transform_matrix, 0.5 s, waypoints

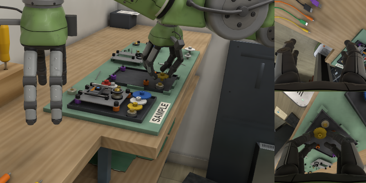R 378 -46 55, 11 -13 -99, 71 71 -1, 29, tips 18 -22 147, 18 23 146, -18 19 145, -18 -18 145. L 434 404 143, 0 0 -100, 51 -86 0, 126, tips 18 74 147, 18 -74 147, -18 -74 147, -18 74 147. Base. Camera 120 814 374, 32 -86 -40, -92 -38 6
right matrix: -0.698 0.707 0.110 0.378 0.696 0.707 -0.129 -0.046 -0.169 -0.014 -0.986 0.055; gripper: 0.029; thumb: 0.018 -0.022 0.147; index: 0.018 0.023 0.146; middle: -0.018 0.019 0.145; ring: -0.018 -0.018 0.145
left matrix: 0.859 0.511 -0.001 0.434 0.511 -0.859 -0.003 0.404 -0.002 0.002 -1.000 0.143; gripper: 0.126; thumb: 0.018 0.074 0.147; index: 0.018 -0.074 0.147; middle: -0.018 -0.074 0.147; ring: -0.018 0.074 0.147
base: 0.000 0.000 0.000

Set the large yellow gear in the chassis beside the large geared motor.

right matrix: -0.698 0.708 0.110 0.378 0.696 0.707 -0.129 -0.046 -0.169 -0.013 -0.986 0.046; gripper: 0.014; thumb: 0.018 -0.019 0.145; index: 0.018 0.017 0.145; ring: -0.018 -0.019 0.145
left matrix: 0.859 0.512 -0.002 0.434 0.511 -0.859 -0.003 0.404 -0.003 0.002 -1.000 0.143
